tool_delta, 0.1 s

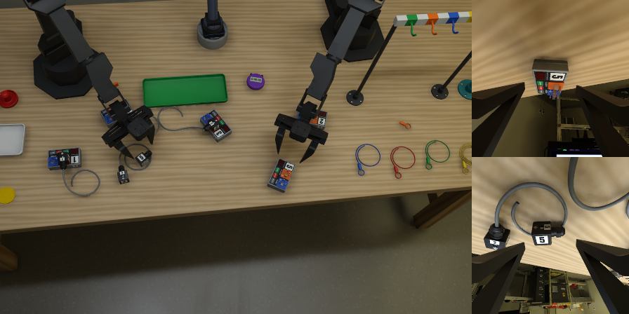R -178 1359 609, 36 86 -37, 72 0 69, 66. L 249 1350 597, -24 79 -56, 92 0 -40, 66. Camera 1412, 6 92 40, 100 -7 0

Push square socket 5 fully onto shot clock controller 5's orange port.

R506499516500501501499 L506500519500500500500
